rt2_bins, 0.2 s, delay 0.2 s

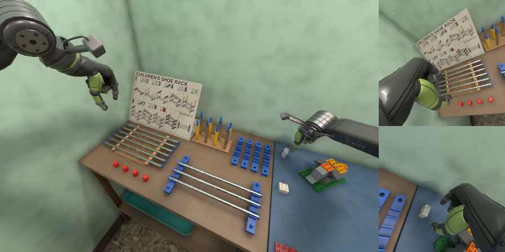R 642 -370 93, -2 0 -100, 88 -48 -2, 31, tips 15 15 125, 15 77 125, 6 44 74, -10 40 66, -21 39 60. L 455 310 363, 0 0 -100, -100 1 0, 25, tips 15 -19 125, 15 -75 125, 6 -44 74, -10 -40 67, -21 -39 59. Base. Camera 107 15 599, 75 13 -65, 17 -99 0

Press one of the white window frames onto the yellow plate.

0 130 129 122 128 127 130 176 127 126 128 128 131 128 128 128 128 127 128 128 128 128 128 128 128 128 128 128 128 188 128 128 128 128 128 128 128 128 128 128 128 128 128 128 128 128 128 128
